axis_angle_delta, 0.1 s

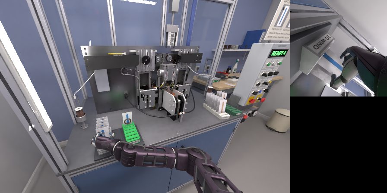R 573 35 96, 100 2 -8, -2 100 1, 36, tips 13 6 94, 13 72 95, 5 37 62, -8 33 55, -18 33 50. Base. Head -20 26. Camera 137 -33 497, 85 -31 -44, -34 -94 0

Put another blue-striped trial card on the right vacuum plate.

position: 0.3 0.0 0.0; gripper: 3.6; thumb: 0.0 0.0 0.0; index: 0.0 0.0 0.0; middle: 0.0 0.0 0.0; ring: 0.0 0.0 0.0; little: 0.0 0.0 0.1
base: 0.0 0.0 0.0
